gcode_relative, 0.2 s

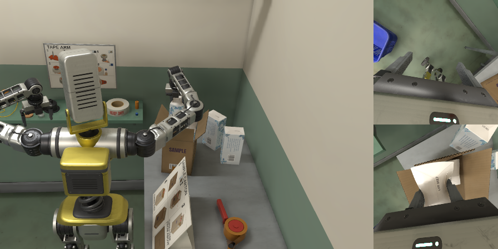R 556 -390 360, 17 -14 -98, -19 -98 10, 49. L 333 291 385, 18 10 -98, 50 -86 0, 110. Base. Camera -1164 -247 1400, 82 -10 -56, -7 -100 7

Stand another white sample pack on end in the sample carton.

T1 G91 G1 X-0.8 Y0.1 Z-46.2 A0.0 B0.0 C0.0 S47.9
